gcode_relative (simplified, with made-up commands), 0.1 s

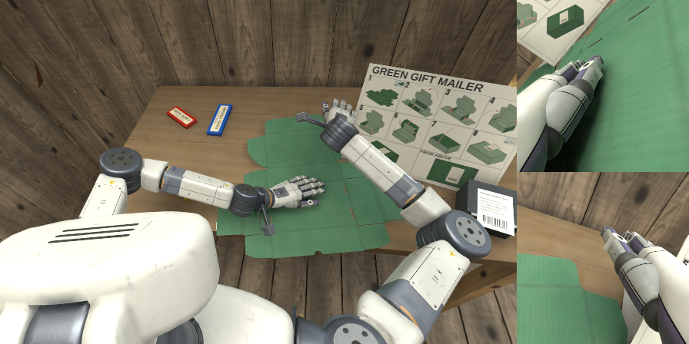R 694 -204 896, 33 17 -93, 91 -30 27, 30, tips 56 104 75, 27 143 97, 5 153 102, -17 144 97, -36 122 86. L 483 -129 756, 19 -27 -94, -51 79 -33, 30, tips 55 -104 74, 27 -144 97, 5 -154 101, -18 -145 97, -40 -123 85. Base. Camera 44 -145 1533, 58 17 -80, 15 -98 -10

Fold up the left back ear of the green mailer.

T1 G91 G1 X-1.6 Y-2.2 Z0.0 A0.2 B0.1 C0.0 S29.8
T2 G91 G1 X0.0 Y0.0 Z0.0 A0.0 B0.0 C0.0 S14.9
T2 M100 (middle) -0.9 1.8 0.0
